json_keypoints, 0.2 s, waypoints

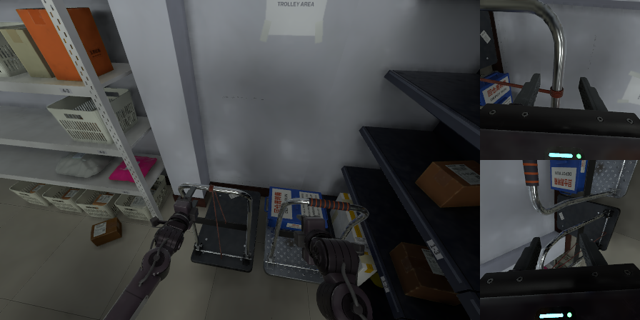R 450 -189 872, 70 0 -71, -71 0 -70, 60. L 625 182 816, 97 -15 -20, 20 -3 98, 60. Base. Head 0 40. Camera 138 0 1416, 76 0 -65, 0 -100 0
{"right": {"points": [366.0, -189.0, 957.1, 478.8, -188.8, 899.9, 422.1, -188.6, 843.8]}, "left": {"points": [508.7, 199.1, 840.1, 633.0, 180.4, 854.6, 616.9, 182.7, 776.6]}, "base": [0.0, 0.0, 0.000], "head": [-0.001, 0.702]}

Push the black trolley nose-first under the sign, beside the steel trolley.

{"right": {"points": [366.4, -189.3, 957.2, 479.2, -189.1, 900.0, 422.5, -188.9, 843.8]}, "left": {"points": [471.5, 196.6, 869.1, 597.1, 182.3, 867.0, 570.9, 184.5, 791.8]}, "base": [-0.1, 0.0, 0.000]}
